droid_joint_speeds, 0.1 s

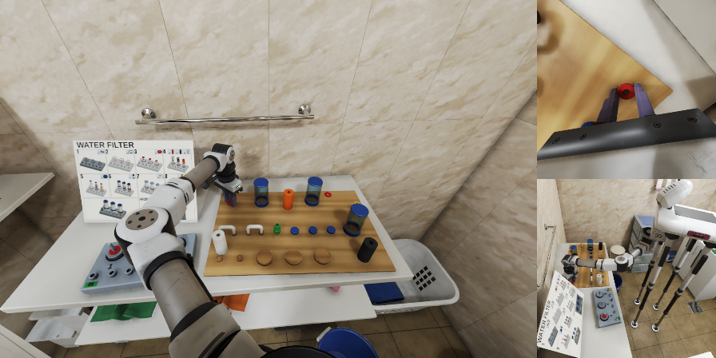R joints -70 89 96 68 89 84 21, 749 375 840, -1 0 -100, 32 95 -1, 28. Torso joints 630. Base. Head 20 39. Camera 250 29 1433, 73 27 -63, 34 -94 0

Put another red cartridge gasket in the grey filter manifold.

[-0.08, 0.17, -0.09, 0.14, -0.08, 0.12, -0.06, 0.81, 0.001, 0.000, 0.000, 0.00, 0.00, 0.00]
